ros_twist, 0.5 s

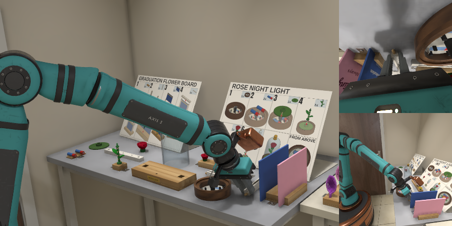R 760 -310 21, 51 -8 -85, -14 98 -17, 17. Camera -245 -1061 595, 67 70 -25, 71 -70 -9

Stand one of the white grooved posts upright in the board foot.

twist: {linear: {x: -0.054, y: 0.072, z: 0.179}, angular: {x: -0.41, y: 0.51, z: 0.65}}
gripper: {position: 0.000}
